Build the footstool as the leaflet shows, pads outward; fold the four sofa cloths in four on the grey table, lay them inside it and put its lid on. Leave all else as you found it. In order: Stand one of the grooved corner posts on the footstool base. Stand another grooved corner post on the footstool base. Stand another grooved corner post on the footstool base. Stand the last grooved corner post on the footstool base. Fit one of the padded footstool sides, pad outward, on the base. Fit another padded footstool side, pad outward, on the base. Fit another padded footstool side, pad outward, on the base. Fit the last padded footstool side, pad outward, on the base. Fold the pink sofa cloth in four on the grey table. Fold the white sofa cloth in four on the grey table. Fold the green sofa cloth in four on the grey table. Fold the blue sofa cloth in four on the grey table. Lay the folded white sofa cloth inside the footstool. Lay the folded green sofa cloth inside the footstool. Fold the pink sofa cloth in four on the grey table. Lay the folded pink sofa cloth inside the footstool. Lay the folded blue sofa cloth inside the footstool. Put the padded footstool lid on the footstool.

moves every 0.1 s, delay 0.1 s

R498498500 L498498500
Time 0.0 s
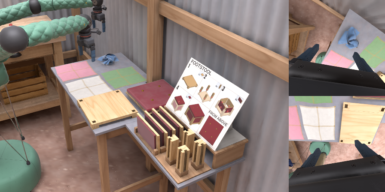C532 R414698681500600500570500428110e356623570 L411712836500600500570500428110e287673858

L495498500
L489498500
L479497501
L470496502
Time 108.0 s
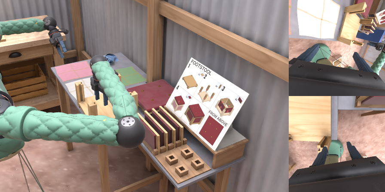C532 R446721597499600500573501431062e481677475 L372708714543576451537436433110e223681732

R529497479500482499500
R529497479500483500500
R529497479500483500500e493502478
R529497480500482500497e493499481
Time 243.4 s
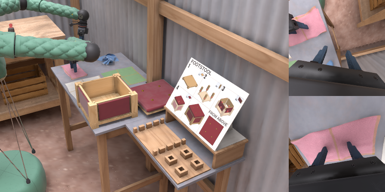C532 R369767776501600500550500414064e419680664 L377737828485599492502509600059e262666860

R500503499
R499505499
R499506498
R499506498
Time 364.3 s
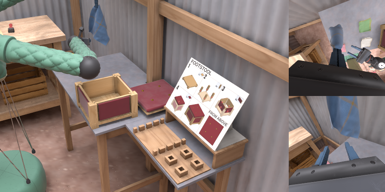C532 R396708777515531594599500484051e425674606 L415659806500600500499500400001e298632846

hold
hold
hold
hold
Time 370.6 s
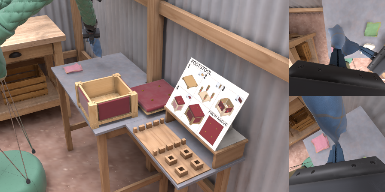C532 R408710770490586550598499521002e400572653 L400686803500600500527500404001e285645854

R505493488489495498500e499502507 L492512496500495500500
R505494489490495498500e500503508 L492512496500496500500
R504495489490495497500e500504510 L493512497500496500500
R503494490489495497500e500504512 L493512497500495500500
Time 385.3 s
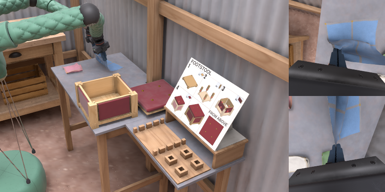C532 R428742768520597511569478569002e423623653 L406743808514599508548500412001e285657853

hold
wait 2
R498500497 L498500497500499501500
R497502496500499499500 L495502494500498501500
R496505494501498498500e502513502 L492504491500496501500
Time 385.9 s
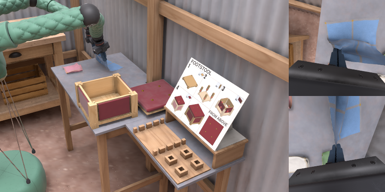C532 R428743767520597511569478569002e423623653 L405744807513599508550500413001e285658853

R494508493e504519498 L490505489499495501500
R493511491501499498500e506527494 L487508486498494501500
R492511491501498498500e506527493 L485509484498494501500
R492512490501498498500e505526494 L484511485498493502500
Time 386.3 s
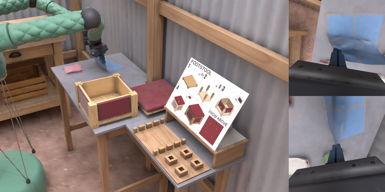C532 R426748764523597512567475570002e425630649 L400748802511599507557499418001e284660854

R492512491501498498500e505530493 L484511485498493502500
R492513491501499497500e506538488 L485513485498494503500
R492513490501499497500e505536488 L486514486498495503500
R492514491502499497500e503528493 L487515486498495504500
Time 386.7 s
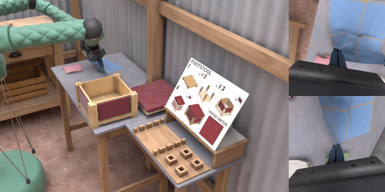C532 R422754761526596514564472571002e427641643 L393754796507600504564499423001e284663854

R492513492 L487516487498496504500
R491513492501499498500e501524497 L487516488498496503500
R491514492501499497500e501531493 L488518489498496503500e503515498
R494512493e501524493 L491514491498497503500
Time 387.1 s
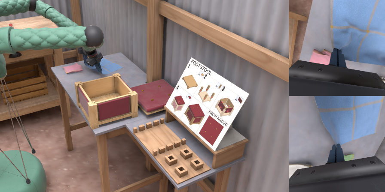C532 R419760758529594516562469572002e428650639 L388762792501600501569500427001e284667853

R496509494501500499500e500516498 L494511493499497502500
R497507495e499516501 L496510495
R497505497e499518500 L497507497500499500500
L499502498
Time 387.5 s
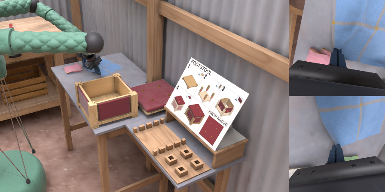C532 R418764756530594516562468571002e428655637 L386766790500600500571501429001e285668852

hold
hold
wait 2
L499499499
L499501499
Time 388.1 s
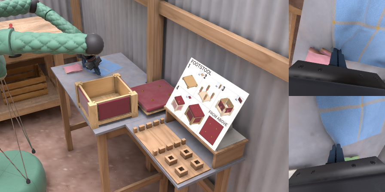C532 R418764756530594516562468571002e428656637 L386767790500600500571501429001e285669852

hold
L500501499
L500501499
L499501499500500500511
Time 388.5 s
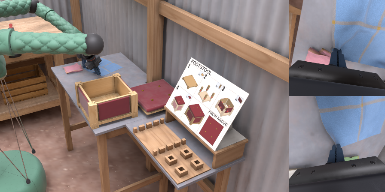C532 R418764756530594516562468571002e428656637 L386768790500600500571501429001e285670852

hold
L498500500500500500509
R500499499 L497500501
L497500501500500500507
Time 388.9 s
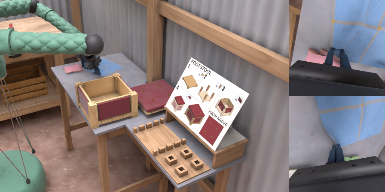C532 R418764756530594516562468571002e428656637 L386768790500600500571500429019e284670852

L497500500
L498500500
L498500500
hold
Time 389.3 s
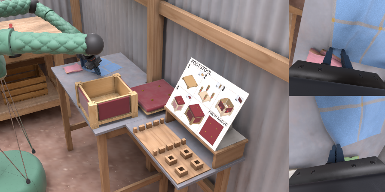C532 R418764756530594516562468571002e428656637 L385768791500600500571500429026e284670853

hold
hold
R499499499500500499528
hold
hold
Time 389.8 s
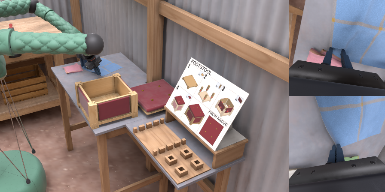C532 R418764756530594516562468571019e428656637 L385768791500600500571500429026e284670853

hold
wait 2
R499498498 L499498499500499500500
R498497498 L499494499500498500500
R498495498500499500504 L499488499500497500500
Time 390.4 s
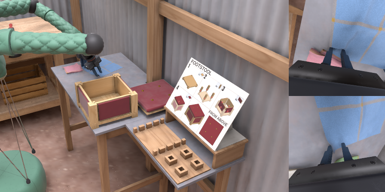C532 R417764756530594516562468571030e428656637 L385768791500600500571500430026e283669853

R497493497500499501500 L500481499500496500500
R497491496500500502505 L501480500500493500503
R497489496499500502500 L503483501500490500500
R498488496498500503500 L503488502500489500500
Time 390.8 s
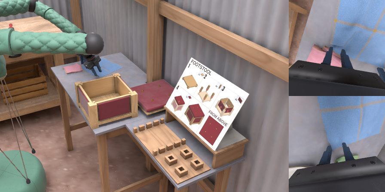C532 R416762755529594516562469572035e428654635 L386761791500600500577500436029e282667853

R498488497498500503500 L504492504500488500500
R498488497499501503500 L505495504500487500500
R498488497499500503500 L505496503500488500500
R499489498498500503500 L505495503501488500500
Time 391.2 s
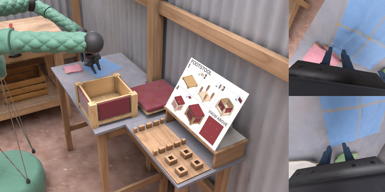C532 R416757755525596514564473572035e428652634 L388759793500600500587500451029e283667853

R500491501498500503500e499497507 L505494504501487500503e508503497
R502493503499500503500 L505494504500487500500e508502497
R504494505499501503500 L505495504500488500500
R505495506 L505494503500488500500
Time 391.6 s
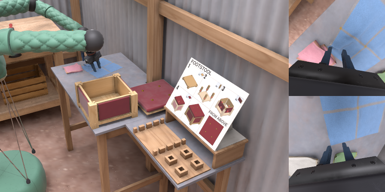C532 R416754756520597512565478573035e428650635 L390757795499600500595501468032e283666853

R505497507500500502500 L504495503500487500500
R505497508500500503500 L505495504500487500500
R505497508499501503500 L505495503501488500500
R506497509499501502500 L505494503501488500503
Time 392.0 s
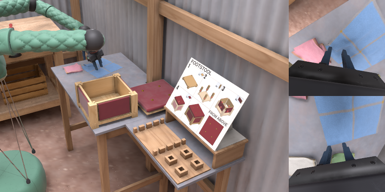C532 R419753759516598511566481573035e428651638 L392755797499600500599501486032e284666853

R506497508500500502500 L505494504500488499500
R505497507500500502500 L505495504500488499500
R506497508499501502500 L504497503500487500500
R506497509499501502500 L504499503500487500500
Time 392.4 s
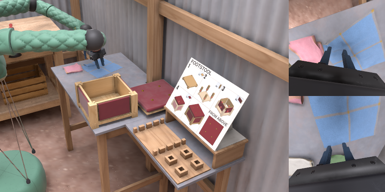C532 R421752763513599509567484572035e427652641 L395754799500600500600500505035e284667853

R506497508500501503500 L504501503500488500500
R505497508500500503500e498505512 L504502503500488500500
R505498507499500502500 L503502503501488500500
R505499507499501502500 L503501504501488500500
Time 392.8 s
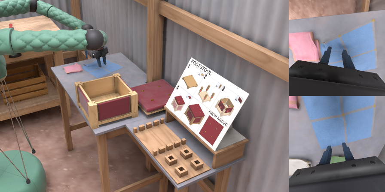C532 R424752767509599508568488572035e427652645 L396755801500600500597500523035e285668852

R505501506499501502500 L504501503500488500500
R506502506499501502500 L504502503500487500500
R505504506498501502500 L504502504500487500500
R505505506498501502500 L504501504500487499500
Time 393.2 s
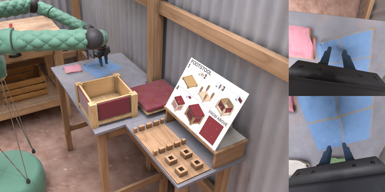C532 R427753771507600506570491571035e426654649 L398756803499600500591501541035e286669852

R505505506498501502500 L503501503500487499500e508503496
R505504506498501502500 L503502503501488500500
R505505505499501502500 L504502504501488500500
R505505504499501502500 L503502504500489500500
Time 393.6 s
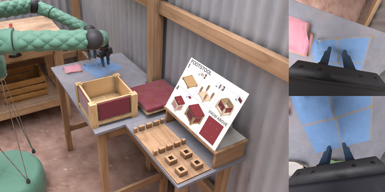C532 R429756774503600503571496570035e425657653 L400758805500600500582500557035e287670851

R504504504 L502501503500490500500
R502502504499500501500 L502500501500492500500
R502501502499500501500 L501500500500494500500
R501500501 L500499500
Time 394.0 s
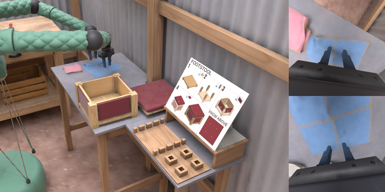C532 R431758776501600501571499570035e424658656 L401759807500600500573500568035e287671851

R501499499 L500499500501499500500
hold
hold
hold
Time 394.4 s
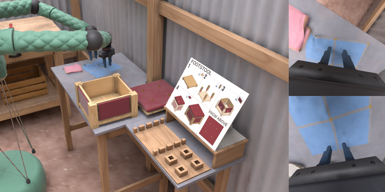C532 R431758776501600501571499570035e424659656 L401759807500600500572500569035e287671851

R500506498500501500500 L498505497500498500500
R500514497 L497512495499496500500
R500518496 L497516494499495500500
R501517497499500500500 L498514494500496499500
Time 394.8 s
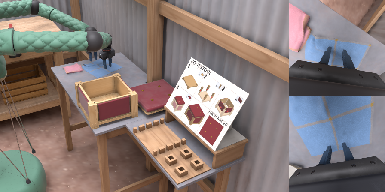C532 R431762776500600500572499569035e424662657 L401763806500600499569501572035e287673851

R500510497 L498508495
L499502498500499500500
R499498499 L499498499
hold
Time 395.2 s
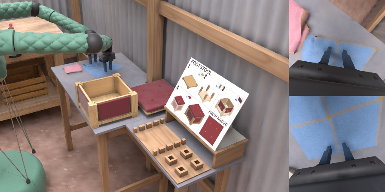C532 R432766775500600499572500569035e424663657 L400766805500600499567501574035e287675850

hold
hold
L500499499
R499500498 L500500499
R499501498 L500501498
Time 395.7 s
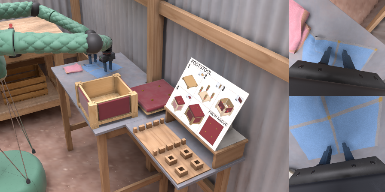C532 R432767775500600499572500569035e424663657 L400767805500600499567501574035e287675850

R500502499 L500501498
R500502499 L499501499
R499502499 L499502499
R499501499 L499502499
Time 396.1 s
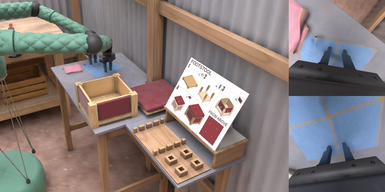C532 R432768775500600500572500569035e423664658 L400768805500600499567501574035e287676850

R499502498 L500502499
R499502498500500501494 L500502499500500500494
hold
hold
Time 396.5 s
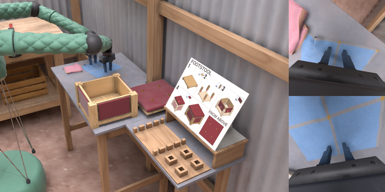C532 R432768775500600500572500569035e423665658 L400768805500600500567500574029e287676850

hold
hold
L499501498
R499502499500500500494 L499501498500500500494
hold
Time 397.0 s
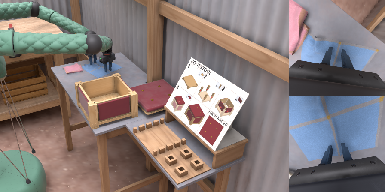C532 R432768775500600500572500569023e423665658 L400768805500600500567500574029e287676850

R499502498
R499501498
R499501498500500500494 L499501499500500500494
hold
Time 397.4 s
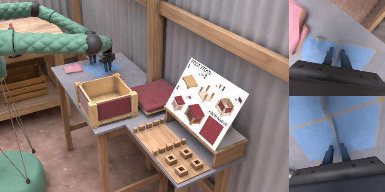C532 R432768775500600500572500569017e423665657 L400768805500600500567500574017e287676850

hold
R499502498
R499502498500500500494 L499501499500500500493
hold
hold
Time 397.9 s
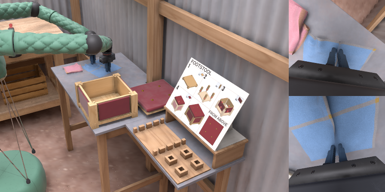C532 R432768775500600500572500569011e423665657 L400768805500600500567500574010e287676850

R499501498
R499501498500500500496 L499501498500500500497
hold
R499502498500500500503
hold
R499502498500500500495 L499502499500500500495
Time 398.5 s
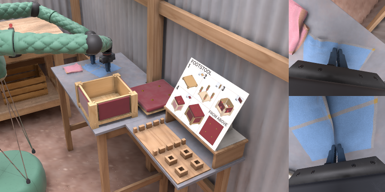C532 R432768775500600500572500569006e423665657 L400768805500600500567500574006e287676850

hold
L499501498
hold
hold
R499501498
L499502499
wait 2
R500499499 L500499499501500500500
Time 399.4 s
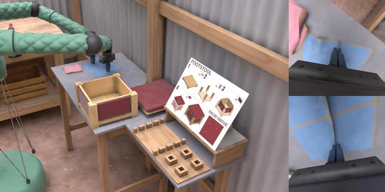C532 R432768775500600500572499569002e423665657 L400768805500600500567500574001e287676850

R500497499500498499500 L500495500502501499500
R501492500502497498500 L502489501503501497500
R501486501503496497500 L503483502504501496500
R504482503505496496500 L504480504506501495500
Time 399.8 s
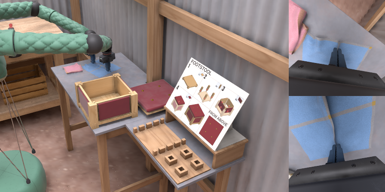C532 R432766776503600502569496572002e424663656 L402765806504600503568495573001e286674851

R506480505506497495500 L505479505507500494500
R507479506507498494500 L507479506507500494500
R507479507507499493500 L508479507507500494500
R508480508507500493500 L507480507507500493500
